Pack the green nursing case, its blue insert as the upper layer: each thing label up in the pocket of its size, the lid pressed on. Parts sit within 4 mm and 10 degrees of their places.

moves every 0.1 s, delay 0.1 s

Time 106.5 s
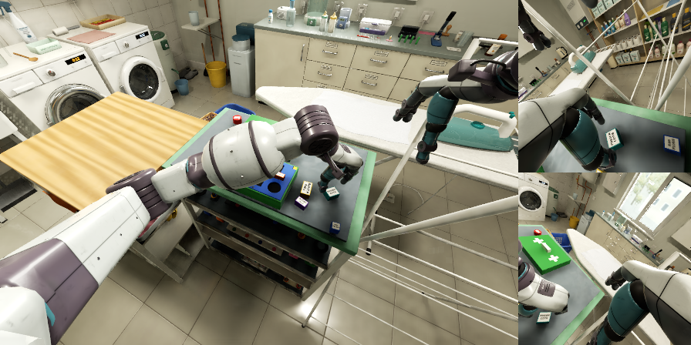C550 R592576343500600500516500599119t521486652i530630654m506630655e663573247 L563626345499600499407499462036t521481653i521403655m509445593e432608324

hold
hold
L500510500t500495500i500504500
L500519500t500494500i500505500
L500520500t500494500i500505500
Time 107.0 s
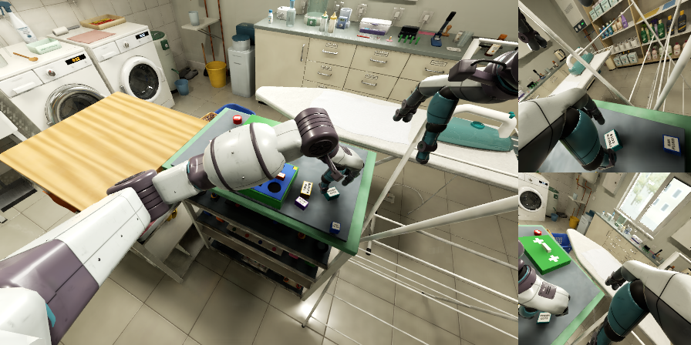C550 R592576344500600500516500599119t521486652i530630654m506630655e663573247 L564628345499600500407499464035t521480653i521404655m509445593e431609323

L500513501t501495500i501505500
L499507500i501505500
L500503500t500496500i501505500
L500501500t500496500i501505500
Lt500496500i500505500
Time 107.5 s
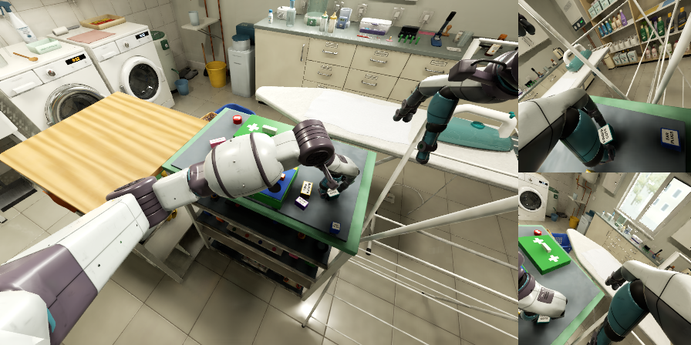C550 R592576343500600500516500599119t521486652i530630654m506630655e663573247 L564635345499600500407499464023t522472653i523412655m509445593e431612321

Lt500495500i500505500
L500499500t500498499i500502499
L500492500t500495499i501506499m500501498
L499483501t500491498i501509498m500501496
L493472503501504500500t500489498i501510498
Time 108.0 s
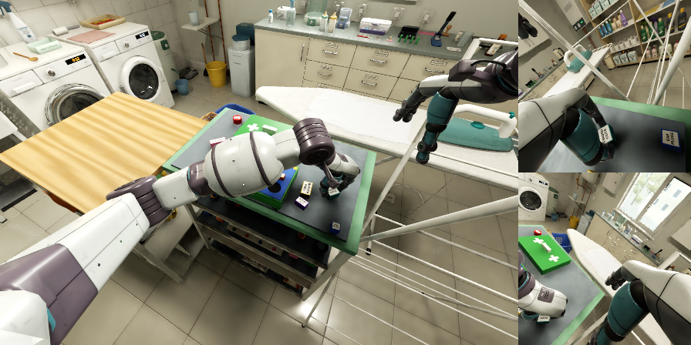C550 R592576343500600500516500599119t521486652i530630654m506630655e663573247 L563632345500600500407500464019t522470653i523415655m509446592e431611321

L485465506502509501500t501488498i501511498m500500496
L473466512503514501500m500500496
L461473517504520502500m500500496
L450485522505526504500m500500496
L444493526506530505500
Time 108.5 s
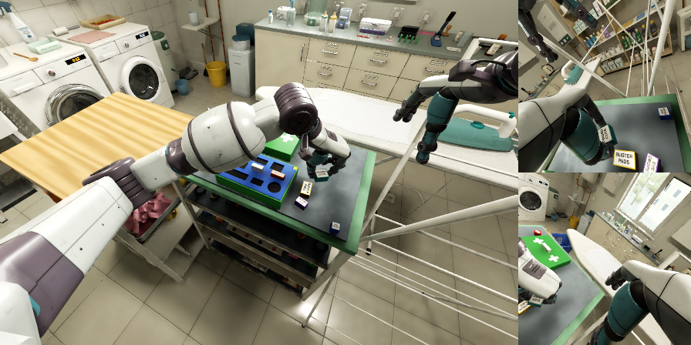C550 R592576344499600500516500599119t521486652i530630654m506630655e663573247 L549617351498600507401499489017t521469653i523415655m509446585e422601326

L445499525505530506500m500500496
L450500523505527506500
L461502518504521506500m500500497
L472503513502515505500m500499498e487487501
L484505507501509503500
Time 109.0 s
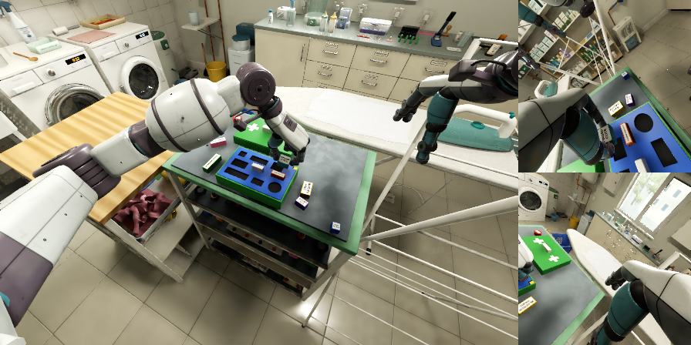C550 R592576343500600500516500599119t521486652i530630654m506630655e663573247 L523617364495598520408488537018t521469653i523416655m509446580e404589326

L493505504
hold
L499501501500500501500
L500500500
hold
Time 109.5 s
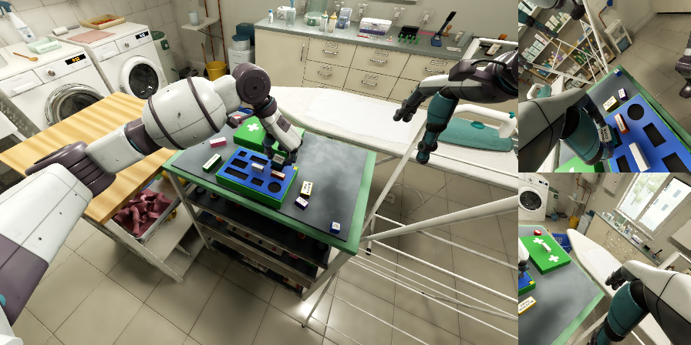C550 R592575343500600500516500599119t521486652i530630654m506630655e663573247 L521618365494598520409486540018t521469653i523416655m509445579e403588326

L500501500
L499505500t501492498i501509498m500499499
L499509500500499499500t501493498i501508498
L500510500i501507499
L500507499t501494499i501506499m500500501
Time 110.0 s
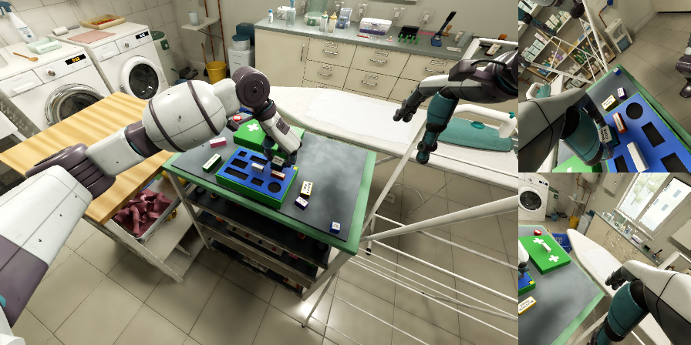C550 R592576343499600500516500599119t521486652i530630654m506630655e663573247 L521621365495598520409487539019t521469653i523416655m509444579e402589325

L500504498
L499501498499500500500m500501502
L500500500496500502500
L501500503493500504500t500495499i500506499m500501502
L503501504491500505500
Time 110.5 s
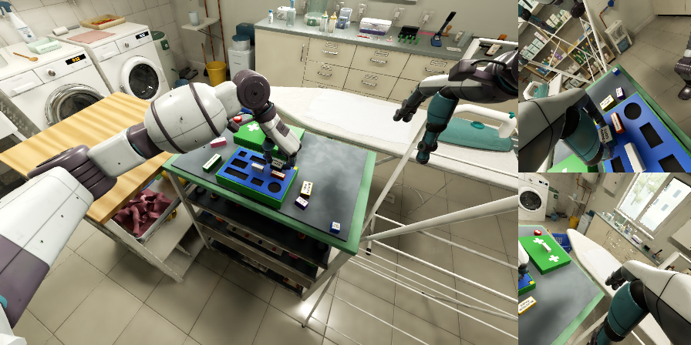C550 R592575343500600500516500599119t521486652i530630654m506630655e663573247 L521622365493598517409487540019t521469653i523415655m509445581e403590325

L503502504491500505500
L503501502494500503500i501505499m500500501
hold
L499500500498500497500
L497501502497500493500
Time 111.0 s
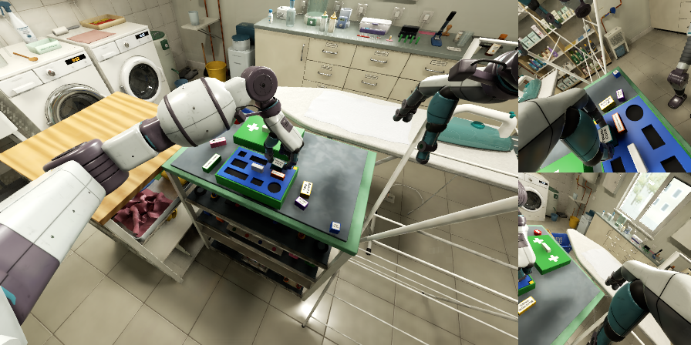C550 R592575343500600500516500599119t521486652i530630654m506630655e663573247 L521623366489599505410488542019t521469653i523415655m509445582e409589328

L496503503496500491500
L496503502496500492500
L498502501498500495500
hold
hold
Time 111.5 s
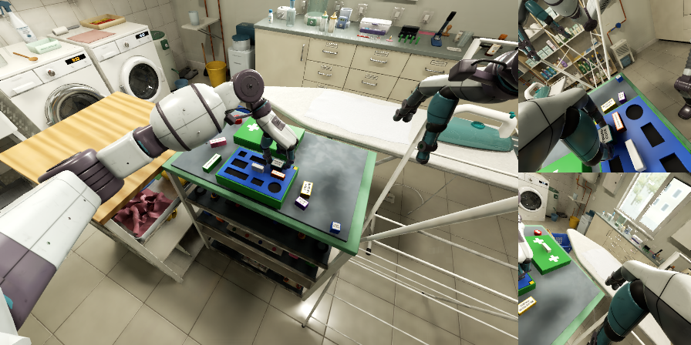C550 R592575343500600500516500599119t521486652i530630654m506630655e663573247 L521624366500600500409500542019t521469653i523415655m509445582e406593325

L500500500
Lt500496499i500504499
Lt500499500i500501500
L500501500t500501500i500499500
hold
Lt500501500i500499500
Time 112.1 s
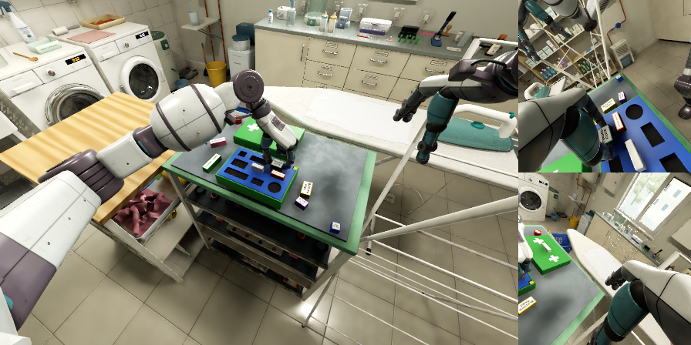C550 R592576343500600500516500599119t521486652i530630654m506630655e663573247 L521624366500600500409500542021t521471653i523414655m509445582e406593325

L500499500t500501500i500499500
Lt500503500i500497500
L500497500t500506500i499494500m500500503
L500495500i499494500m500501506
L501490499m500500507
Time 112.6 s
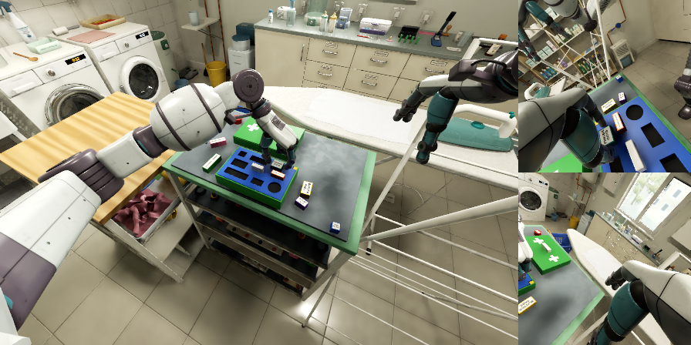C550 R592576343500600500516500599119t521486652i530630654m506630655e663573247 L521623366500600500409500542027t521475653i522409655m509445584e406593325

L503487497499499500500m500500506
L510485493500498500500m500500504
L519486487500497500500
L530494479500496500500m500500502e512500505
L537503474500494500500
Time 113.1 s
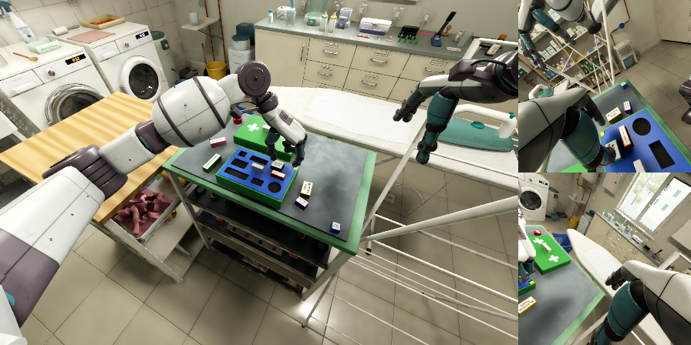C550 R592575343500600500516500599119t521486652i530630654m506630655e663573247 L529616360500600500407500538030t521477653i522406655m509446592e409591327

L537513473500494500500
L532519476500495500500
L523519483500497500500
L514515490500498499500
L506509495
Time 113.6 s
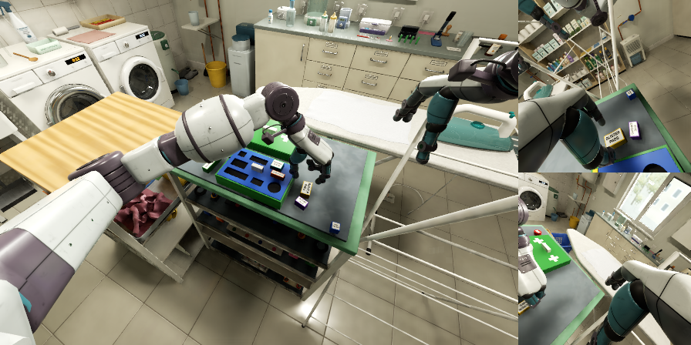C550 R592576343500600500516500599119t521486652i530630654m506630655e663573247 L544624349499600500405499530030t521477653i522406655m509446593e417598327

hold
hold
hold
L500512500500501500500t500498500i500504499
L499523500500502500500t501495500i501507500
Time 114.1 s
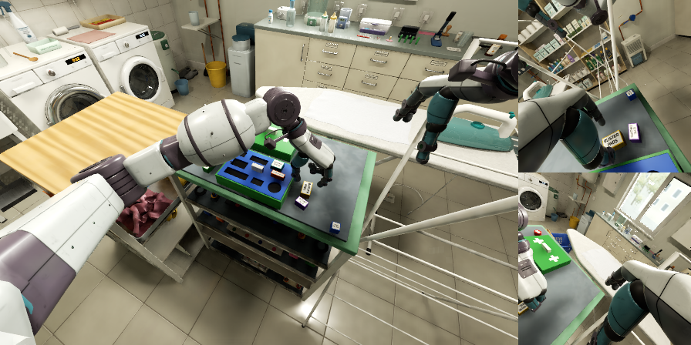C550 R592576344500600500516500599119t521486652i530630654m506630655e663573247 L544626349500600500405500530030t521477653i522407655m509446593e417598326

L499523499500502500500i501506500
L500515500t500495500i500505500
L500509500500501500500t500497500i501506500
L499506500t500497500i501506500
Lt500497500i501506500
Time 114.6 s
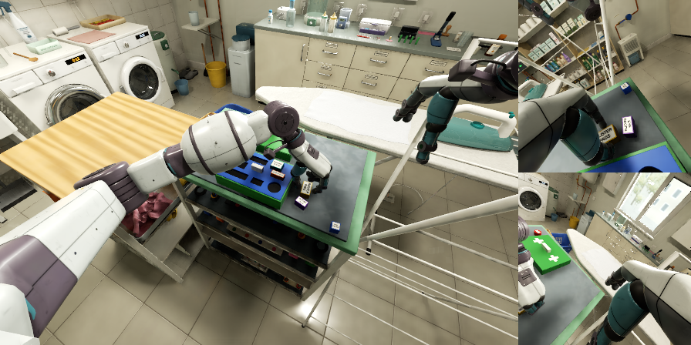C550 R592576344500600500516500599119t521486652i530630654m506630655e663573247 L544635349499600500406500533017t522469653i523416655m509446593e417602324

L499500501t499497500i500506500
Lt500501500i500501500
L500498500t500497499i501504498m500500499
L500492500t500493498i501508497m500500496
L499483501500499500500t501490498i501510497
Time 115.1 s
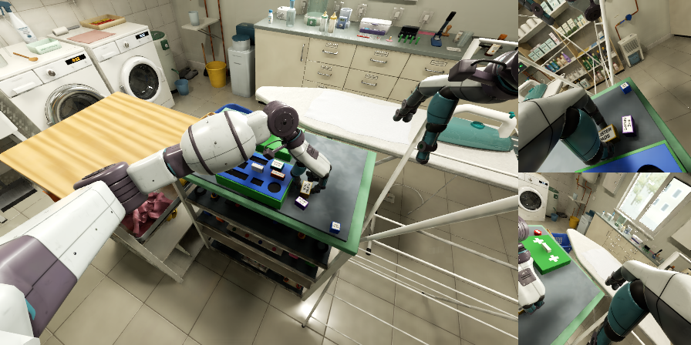C550 R592576343500600500516500599119t521486652i530630654m506630655e663573247 L544634349500600499406500533014t522467653i524420654m509446592e417602324

L494471502500496500500t501490498m500500496e493486507
L488463504499491500500m500500496
L479464509498484500500m500500496
L470470513496477501500m500500496
L461481516495471501500
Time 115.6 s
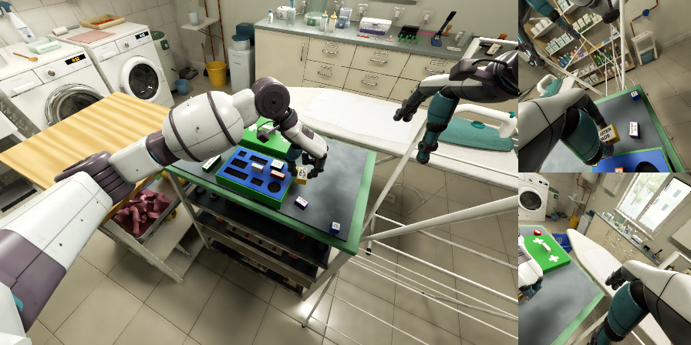C550 R592575343499600500516500599119t521486652i530630654m506630655e663573247 L537617352499600498401500514013t522466653i523421654m509446586e411595326

L455492518495466502500m500500496
L451498519495464503500
L451499520495463503500m500500496
L451501520495463504500
L452501520496464506500m500499498
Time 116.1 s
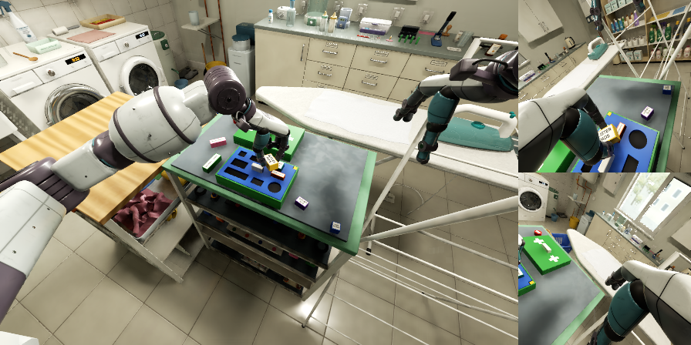C550 R592575343499600500516500599119t521486652i530630654m506630655e663573247 L509614363500599486417492445013t522466653i523421654m509446579e386591315

L456500519496466506500e478488489
L461501517496470506500e483489492
L470505513497477505500
L479509509498484504500
L489510505499492503500
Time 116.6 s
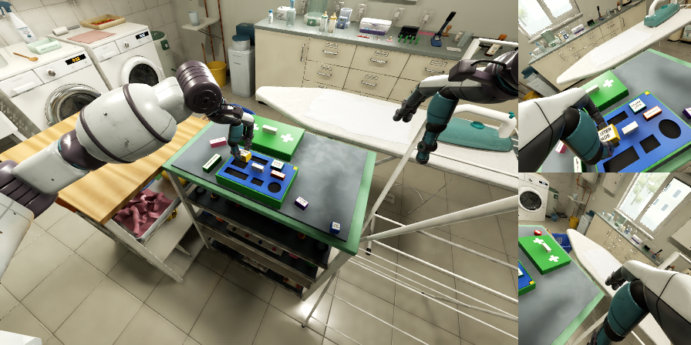C550 R592576344499600500516500599119t521486652i530630654m506630655e663573247 L490616371501598479455482413013t522466653i523421654m509445579e377587310

L495508502500497502500
L499505500
hold
hold
hold
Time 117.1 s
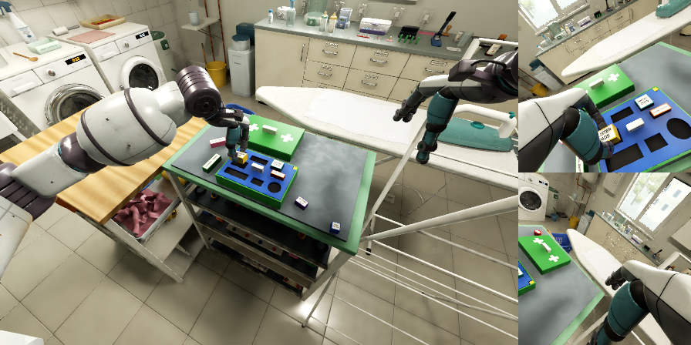C550 R592576344500600500516500599119t521486652i530630654m506630655e663573247 L489618372500598479458481411013t522466653i523421654m509445579e377588310

L500506501500501500500t501492499i501507499m500499500
L501511501499502500500t501494499i500506499
L501511500t501495499i501505499
L500507500
L499503501t501496499i501505499m500501501
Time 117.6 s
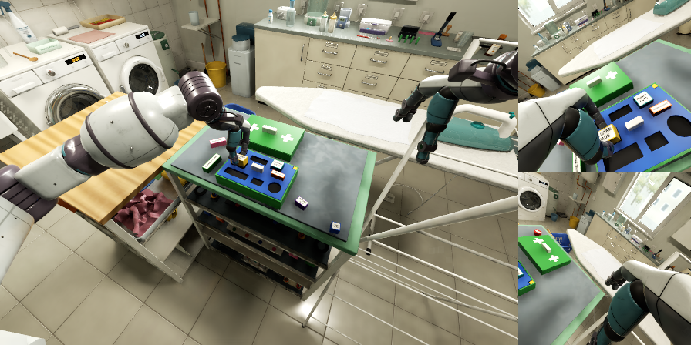C550 R592576343500600500516500599119t521486652i530630654m506630655e663573247 L489622372499598478456480412014t522466653i523420655m509444579e377589309

L498501501501500501500i500504499m500501502
L501501500503500504500
L504502499504500508500m500500502
L504501499503500507500
L503500500502500502500t500496499
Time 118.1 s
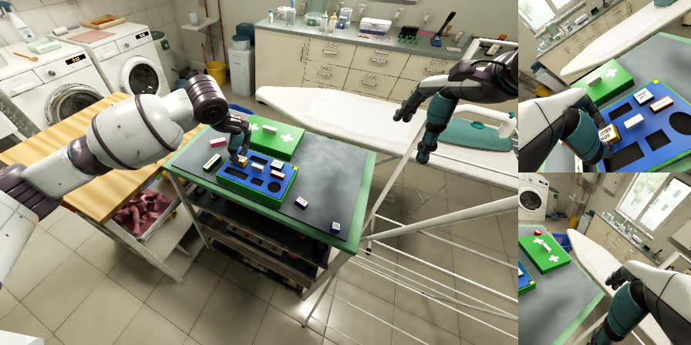C550 R592576344500600500516500599119t521486652i530630654m506630655e663573247 L489623372492598482458481412014t522467653i523420655m509445581e379589310

L500500499505500498500m500500501
L497502497509500496500
L497502495511500495500
L498502495510500494500
L499501497506500496500
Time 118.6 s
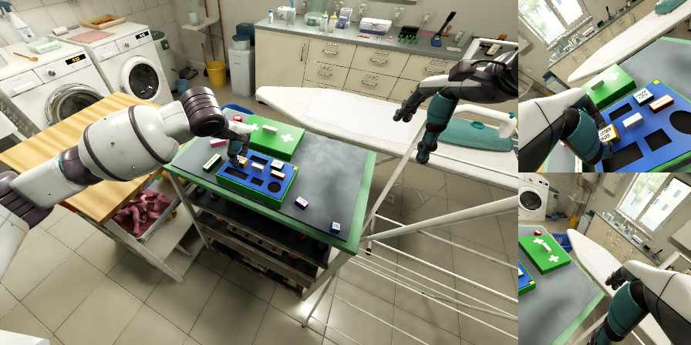C550 R592576344499600500516500599119t521486652i530630654m506630655e663573247 L489623371498600496457495410014t522467653i523420655m509445582e375591306

hold
hold
hold
Lt500497500i500503500
L500501500t500499500i500501500
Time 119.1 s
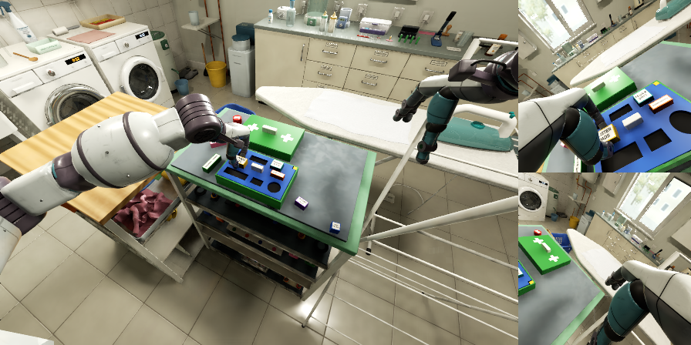C550 R592576343499600500516500599119t521486652i530630654m506630655e663573247 L489624371500600499457499410014t522467653i523420655m509445582e373591303

Lt500501500i500500499
L500500500i500500499
Lt500501500i500499500
L500498500t500501500
L500497500t500503500i499497500
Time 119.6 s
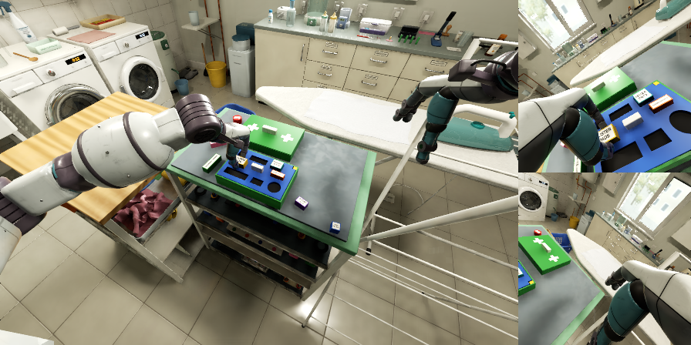C550 R592576343500600500516500599119t521486652i530630654m506630655e663573247 L489624371500600499457499410016t522468653i523418655m509445582e373591303

L500495500t500506500i499492500m500500503
L500494500t500509500i499489500m500502505
L500493500t500511500i499488500m499500507e499494503
L500494500t500512500i499489500m499500507
L499496500t500512500i500489500
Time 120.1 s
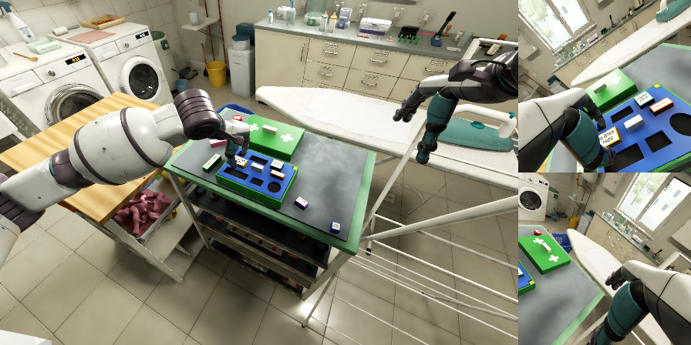C550 R592576344500600500516500599119t521486652i530630654m506630655e663573247 L489621371500600499457499410034t521480653i522405655m509446588e372590304

L496498501t500511500i500489500m500500503
L492499503500501500500t500511500i500489500
L487500504t500511500i500490500
L482500505500501500500t500511500i500490500
L477500507500502500500i500493500
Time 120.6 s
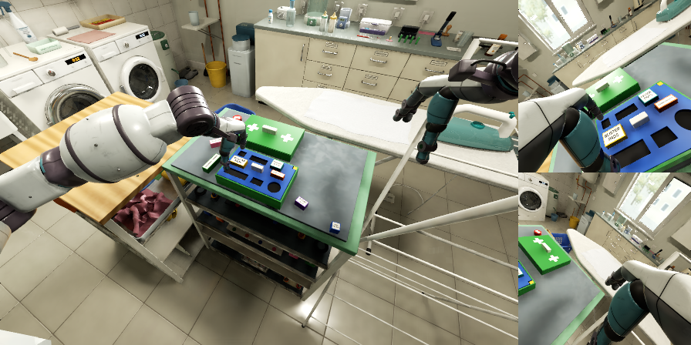C550 R592576343499600500516500599119t521486652i530630654m506630655e663573247 L484620372500600499456499410060t521498653i521388655m508446593e370588303

L475499508t500503500
L473500509500502500500
L473500509500502500500
L475500508500502499500
L477500507
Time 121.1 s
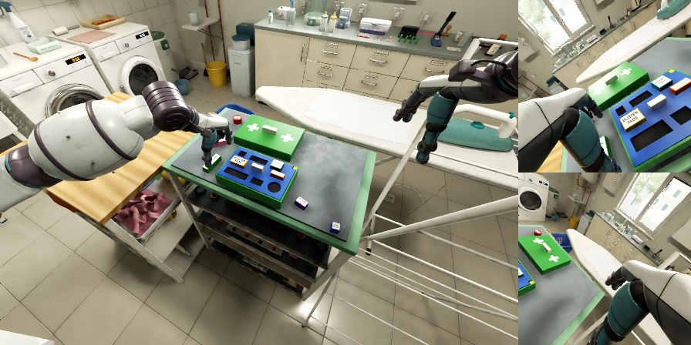C550 R592576343499600500516500599119t521486652i530630654m506630655e663573247 L471620377500600499453499412068t521503653i521382655m508446593e361583296

L481500506500501500500
L486500504
L492501503500501500500e494493497
L497503501
L499508501
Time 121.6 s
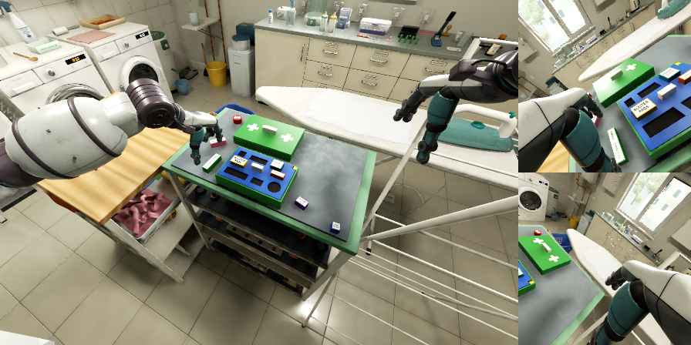C550 R592575343499600500516500599119t521486652i530630654m506630655e663573247 L463620379500600499451499413068t521503653i521382655m508446593e356578291

L499513500
L500515500
L500513500
L500507500
hold
